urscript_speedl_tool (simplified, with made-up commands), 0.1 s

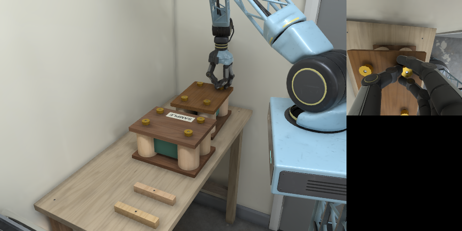R 215 579 1424, 0 100 0, 89 0 -46, 22, tips 0 -16 174, 30 -10 172, 0 30 179, -30 -5 172. Base. Camera 754, -1 47 88, 100 3 0

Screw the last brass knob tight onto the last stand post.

speedl(in_tool([0.012, -0.009, 0.000, 0.02, 0.05, -0.24]), a=5)
rq_move(244)
set_thumb([0.000, 0.000, 0.000])
set_index([0.000, 0.000, 0.000])
set_middle([0.000, 0.000, 0.000])
set_ring([0.000, 0.000, 0.000])
set_base([0.000, 0.000, 0.00])
